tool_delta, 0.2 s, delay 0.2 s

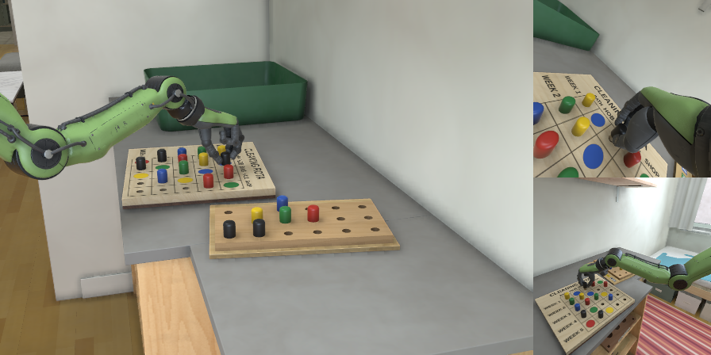R -99 437 1319, 18 97 13, 79 -22 58, 15, tips 15 31 124, 24 60 125, 6 61 125, -10 43 56. Base. Camera 1299, 0 35 94, 100 1 0

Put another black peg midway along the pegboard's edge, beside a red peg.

R500498504500500500485t502509498i499495499m500497499r500500500 B500500500
